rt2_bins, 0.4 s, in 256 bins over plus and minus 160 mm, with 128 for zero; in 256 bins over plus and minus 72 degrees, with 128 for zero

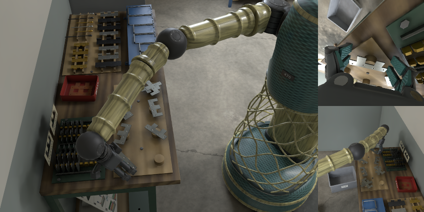R 938 -123 22, -40 -4 -91, 9 -100 0, 99. Camera 1198 470 1038, -40 -54 -74, -80 60 -1

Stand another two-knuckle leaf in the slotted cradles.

0 128 128 138 128 128 128 49
